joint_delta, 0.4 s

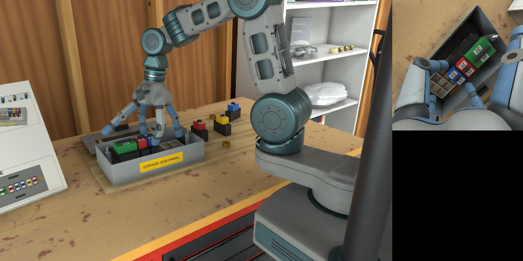R joints -15 -5 10 111 -15 55 37, 541 219 96, 2 17 -99, 100 -9 0, 60, tips 0 -41 157, 127 0 135, 0 39 158, -96 0 156. Torso joints 577. Base. Camera -246 622 476, 75 -54 -39, -59 -81 -1

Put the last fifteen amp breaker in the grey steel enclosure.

R507511475469475553528500t500500500i499500500m500500500r500500500 B500500500
